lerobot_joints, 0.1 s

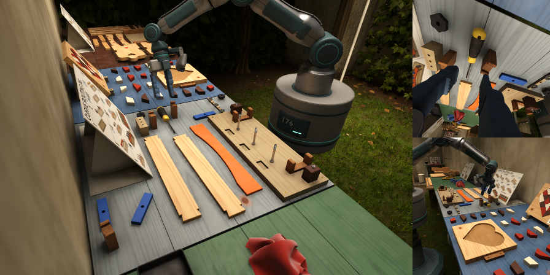R joints 51 54 69 24 74 -132, 498 -429 112, 14 44 -89, -95 32 1, 46. Torso joints 173. Base. Camera 1156 344 597, -62 -53 -58, -66 75 3
{"j1.pos": 51.2, "j2.pos": 53.9, "j3.pos": 69.2, "j4.pos": 23.6, "j5.pos": 74.2, "j6.pos": -132.4, "grip.pos": 51, "t1.pos": 172.8, "forward.pos": 0.0, "left.pos": 0.0, "turn_left.pos": 0.0}

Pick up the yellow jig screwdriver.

{"j1.pos": 52.5, "j2.pos": 58.3, "j3.pos": 62.9, "j4.pos": 23.6, "j5.pos": 76.5, "j6.pos": -129.1, "grip.pos": 51, "t1.pos": 172.9, "forward.pos": 0.1, "left.pos": 0.0, "turn_left.pos": 0.0}
